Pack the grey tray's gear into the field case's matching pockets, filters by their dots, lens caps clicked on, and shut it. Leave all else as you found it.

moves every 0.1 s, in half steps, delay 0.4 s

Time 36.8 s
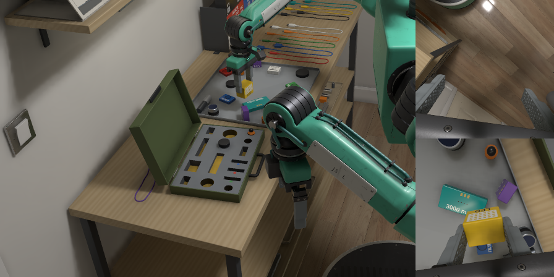C536 R499754668500600501438501422049e573675725 L518695461500600500515500401110e586679411

R441498385501482502500
R442498387498482501500
R442496387498482501500
R442498387499484503500
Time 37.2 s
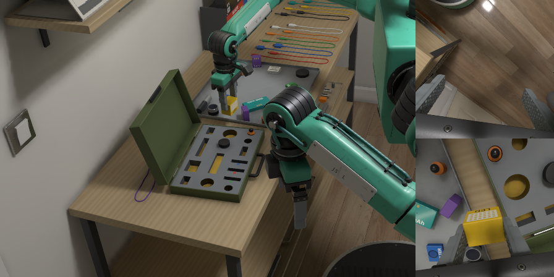C536 R486754645500600501449501414049e551676712 L518695461500600500515500401110e586679411

R442498387499486503500
R443498391499488503500e444508388
R453500406500490500500
R462506427501492502500
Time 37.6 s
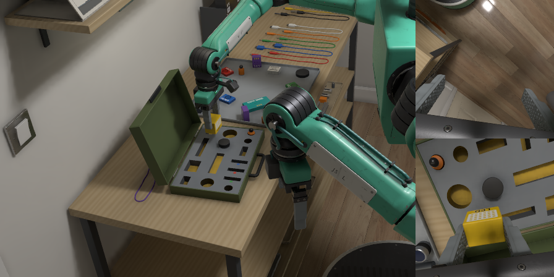C536 R472754620500600500460500408049e533677692 L518695461500600500515500401110e586680411

R473516448
R482522466499498503500
R490522484
R498518494500498500500
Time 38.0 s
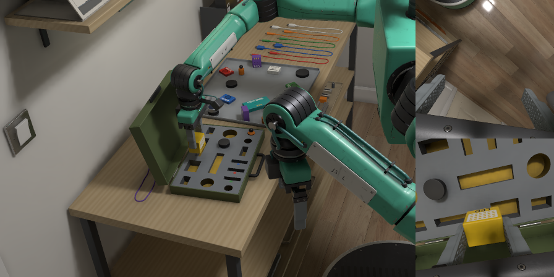C536 R461754599501600500468501405049e521678670 L518695461500600500515500401110e586679411

R501512502
R503508501
hold
hold
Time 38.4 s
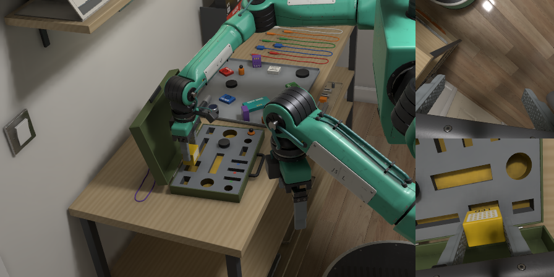C536 R457759592500600500469500405049e517682661 L518695461500600500515500401110e586679411

hold
hold
hold
R503496503
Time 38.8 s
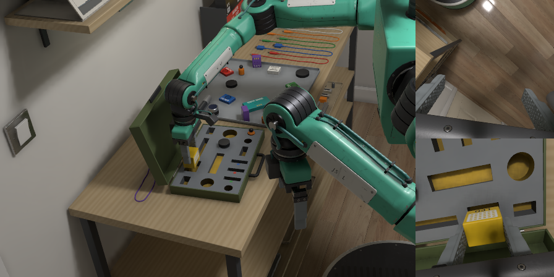C536 R457761592500600500470500405049e517684660 L518695461500600500515500401110e586679411

hold
hold
R503498503
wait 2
R503504501498500501500
R504512499
R504514501
R503512501
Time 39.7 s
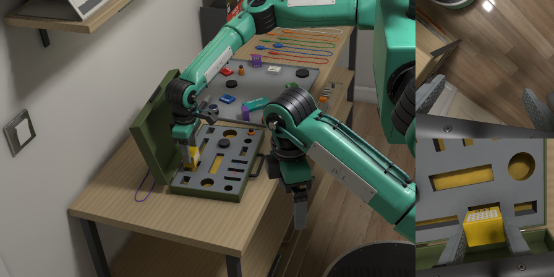C536 R457761592500600500470500405049e517683660 L518695461500600500515500401110e586679411

R503514501
R503520501
R503522501
R503518501
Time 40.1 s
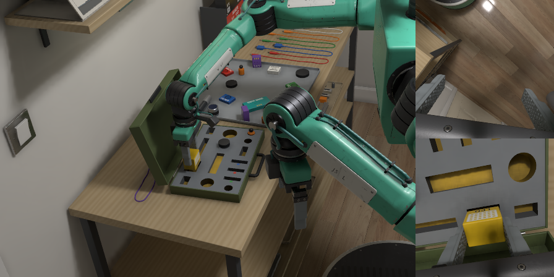C536 R457763592500600500470500405049e517685660 L518695461500600500515500401110e586679411

R503510501
hold
hold
hold
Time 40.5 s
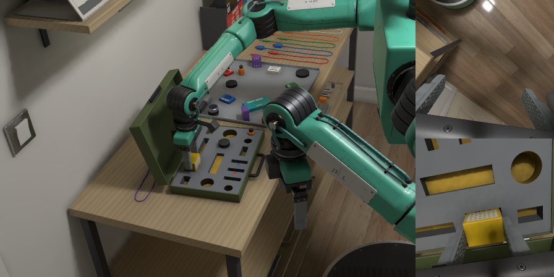C536 R457767592500600500470500405049e518687660 L518695461500600500515500401110e586679411

R503498501498500501510
R503498501498500501509
hold
hold
hold
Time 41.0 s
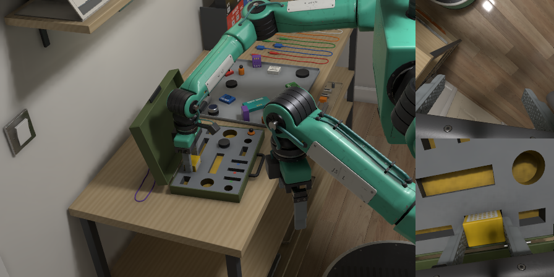C536 R457769592500600500470500405049e518688659 L518695461500600500515500401110e586679411

hold
R504470505
R508444512500500500488
R527438546501494502500
R550452582500488500500
R564472605500482500500
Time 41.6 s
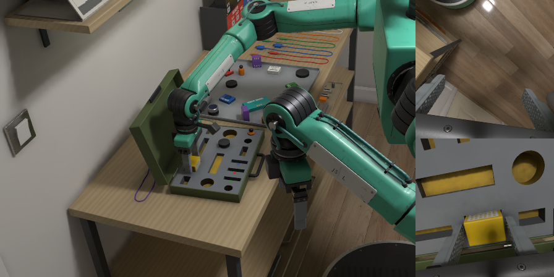C536 R457769592500600499470499405058e518688660 L518695461500600500515500401110e586679411

R569488612499478498500
R569498612501474497500e555484602
R568500610501474497500
R570500609501472497500
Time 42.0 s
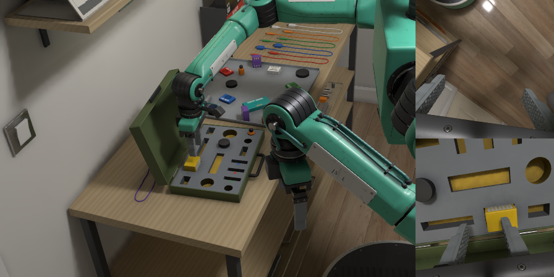C536 R462758600499600499474499403046e521681671 L518695461500600500515500401110e586679411

R570500611499472498500
R569500612500474500500
R568500610500476500500
R558500592502482499500e575492563
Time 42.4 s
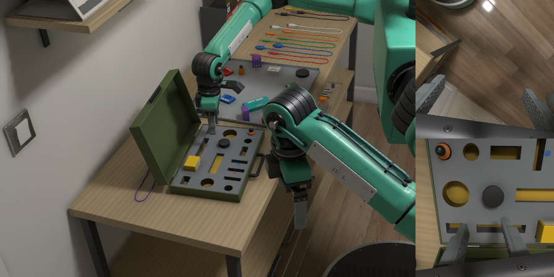C536 R476757623499600500491499400046e533678693 L518695461500600500515500401110e586680411

R547502573501486497500e560496545
R536508553e545500533
R527514541499494498500e535506522
R516512526
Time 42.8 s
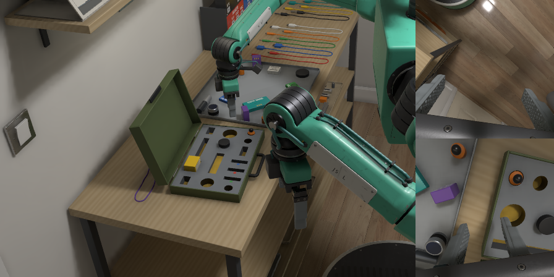C536 R491757645499600499510499401046e551677712 L518695461500600500515500401110e586680411

R509516514
R503510503
R503510501
hold
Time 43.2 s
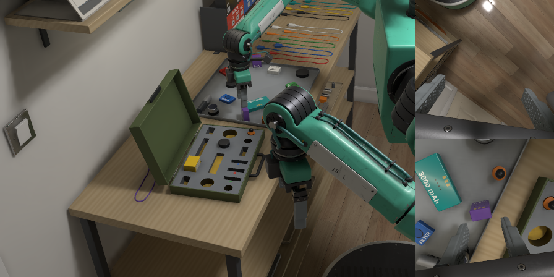C536 R499758657500600499518499402046e563676720 L518695461500600500515500401110e586679411

hold
hold
hold
R502500499
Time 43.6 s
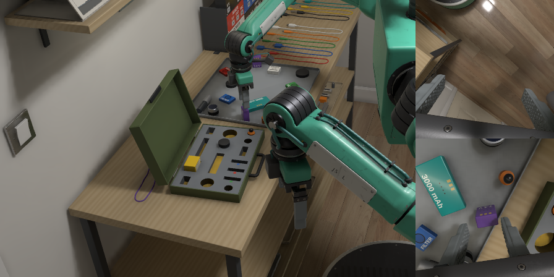C536 R500761659500600499518499402046e564678721 L518695461500600500515500401110e586680411

R501500497
hold
hold
hold
R502520499503500501500
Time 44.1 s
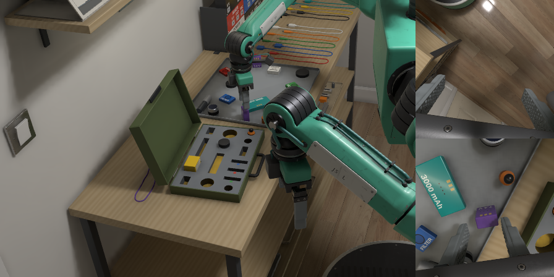C536 R500762659500600499518499402046e564678721 L518695461500600500515500401110e586680411

R501542497
R501544497
R500530500
R503514501
hold
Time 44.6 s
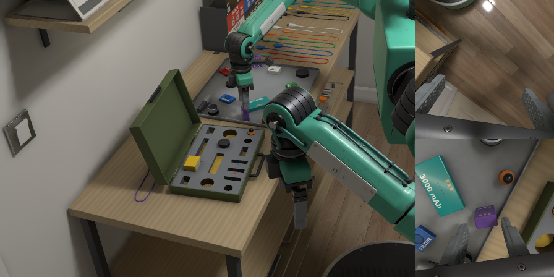C536 R499763659500600500518500402046e563679720 L519695461500600500515500401110e586680411

hold
R502498499501498502460
R502498499501498502460
R503498501500500500466
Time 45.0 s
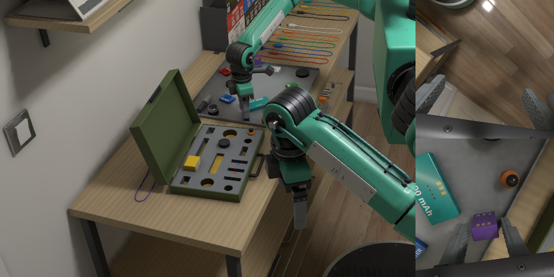C536 R499770658500600501518501402046e561682719 L518695461500600500515500401110e586680411

hold
hold
hold
R500470500
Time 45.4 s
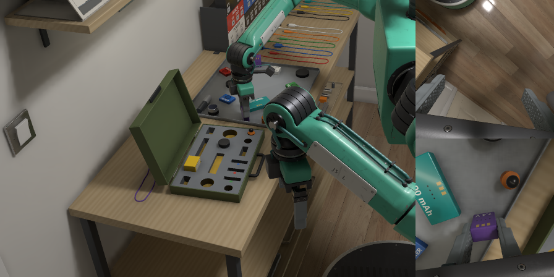C536 R499770658499600501519501402033e561682719 L518695461500600500515500401110e586680411

R496442495500502500500
R470434474500514500500e473472484
R440446451500528500500e438476456
R417466433500540500500
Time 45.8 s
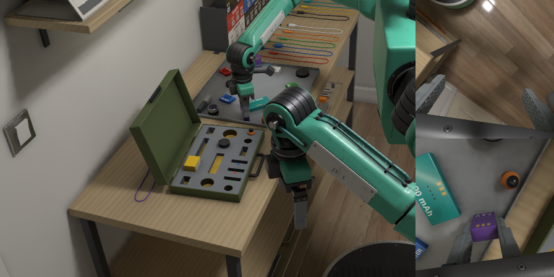C536 R500770658500600501519501402033e561682719 L518695461500600500515500401110e586680411

R416486430500548500500
R428498438498544501500
R440498451499534503500
R456500465499524503500
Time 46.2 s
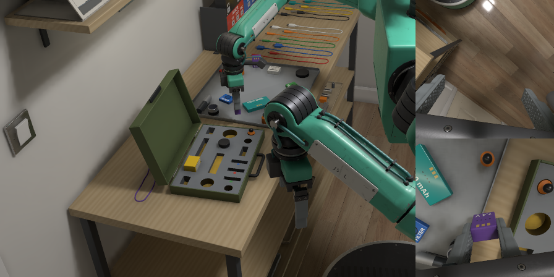C536 R491758651500600501505501400033e556677716 L519695461500600500515500401110e586679411

R465502472501516502500
R477506483500510500500
R488508489
R497510497
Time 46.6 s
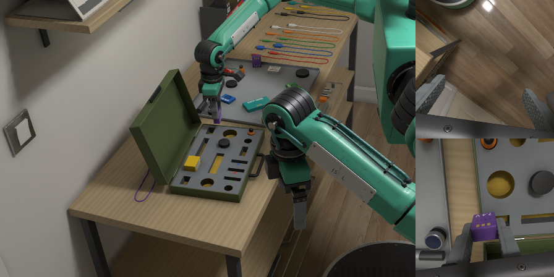C536 R476757639500600500476500403033e541678703 L518695461500600500515500401110e586679411

R500508500
R503504501
R503500501
hold
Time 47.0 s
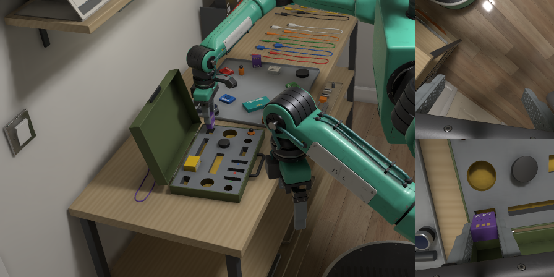C536 R471759636500600500470500404033e537679698 L518695461500600500515500401110e586679411

hold
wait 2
R503498503
hold
hold
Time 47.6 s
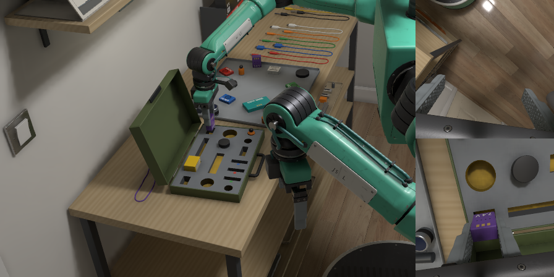C536 R471760636500600500471500404033e536680697 L518695461500600500515500401110e586679411

hold
R501504502499502503500
R498510501
R501512502
R503512501501500502500
R503516501
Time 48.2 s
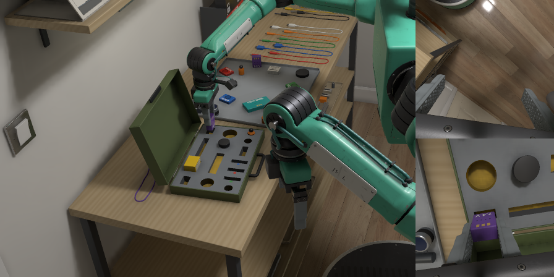C536 R471760636500600500470500404033e536680697 L518695461500600500515500401110e586679411

R503520501
R503522501
R503520501
R503512501
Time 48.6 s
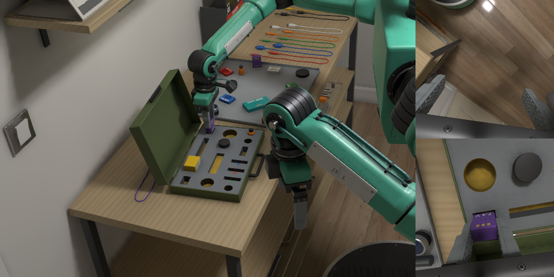C536 R471763636499600500470500405033e536681697 L518695461500600500515500401110e586679411

hold
hold
hold
R503498501500500500510
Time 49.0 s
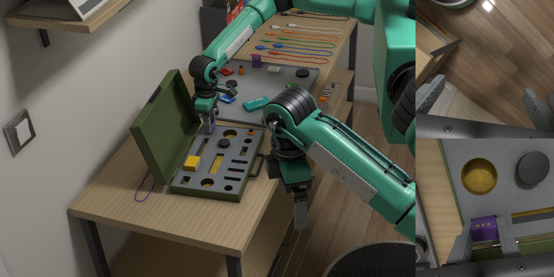C536 R471768636499600500470500405033e536684697 L518695461500600500515500401110e586679411

R501498502500500500509
hold
hold
hold
hold
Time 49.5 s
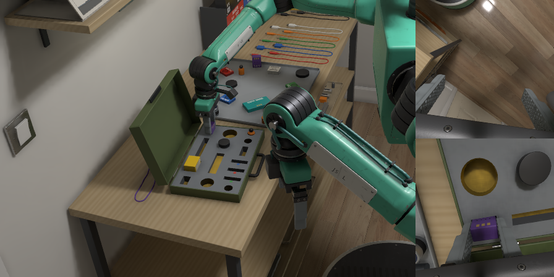C536 R471768636499600500470500405043e536684697 L518695461500600500515500401110e586679411

R503468503e501482502
R508442510500500500513e506464511
R528450550500504500500
R551482597500508500500
R554496625500512500500
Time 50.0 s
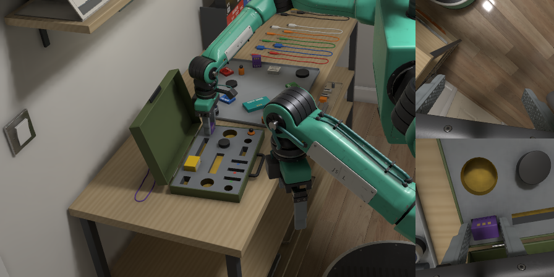C536 R471768636499600500470500405042e536684697 L518695461500600500515500401110e586679411

R548500632499514498500
R539500630499516498500
R531498631499518498500e576496554
R523498632500518500500e568494544
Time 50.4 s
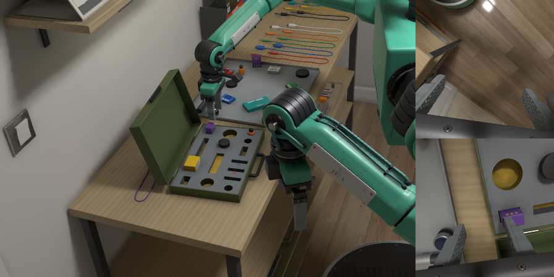C536 R477760649498600501466500406055e543679705 L518695461500600500515500401110e586680411

R517498634500518500500e559496536
R516504636500516500500
R513506633500514500500
R510514615500512500500
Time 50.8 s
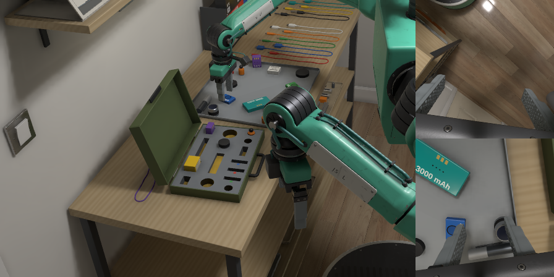C536 R485760676499600500455500411055e561678719 L518695461500600500515500401110e586680411

R510520594502510499500
R508528565
R506532540
R502528518500500500500
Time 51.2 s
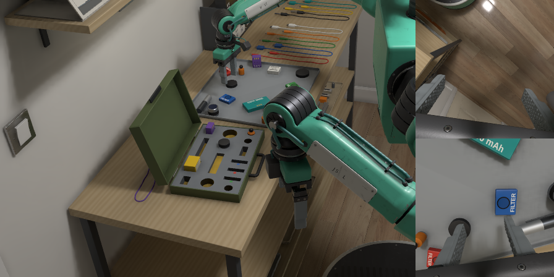C536 R488761704499600499446499416055e574679726 L519695461500600500515500401110e586679411

R502522506
R503514501
R503510501
R502504499
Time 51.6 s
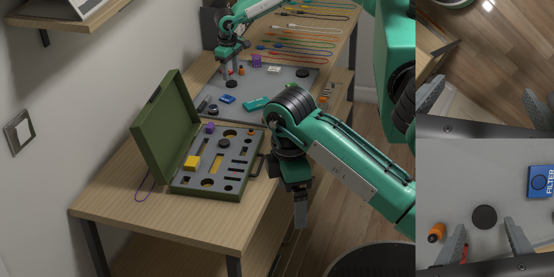C536 R490767716500600500443500418055e577681727 L518695461500600500515500401110e586679411

hold
hold
hold
hold
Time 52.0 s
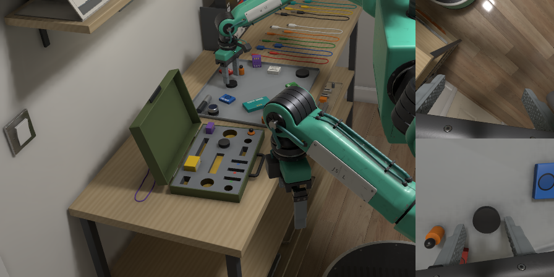C536 R490771717500600500443500418055e577683727 L518695461500600500515500401110e586679411

hold
R501498497
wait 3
R500512500
R500522500e483506493
R500526500e487504494
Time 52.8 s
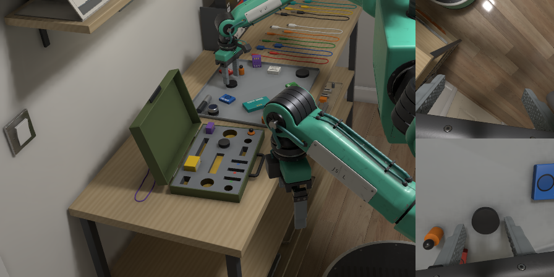C536 R490771716500600500443500418055e577683727 L518695461500600500515500401110e586679411

R500518500
R502510499
hold
hold
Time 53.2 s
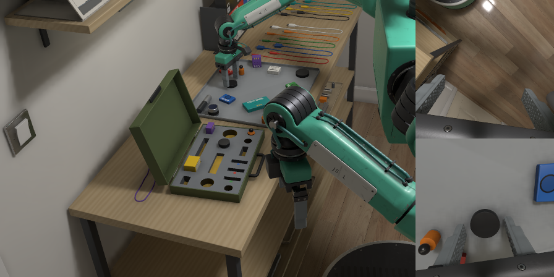C536 R489774716500600500443500418055e575683726 L518695461500600500515500401110e586679411

R502498499500502500460
R502498499500502500460
R502498499500500500460
R502498499500500500490
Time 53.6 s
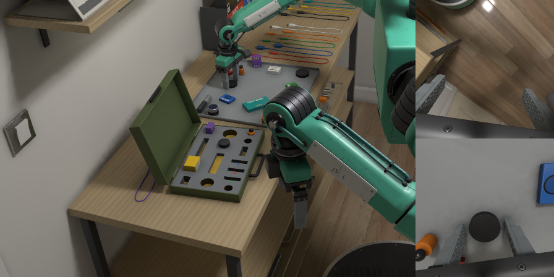C536 R489776716500600500443500418055e575684726 L518695461500600500515500401110e586680411

R502498499500500500490
R502498499500500500490
hold
hold
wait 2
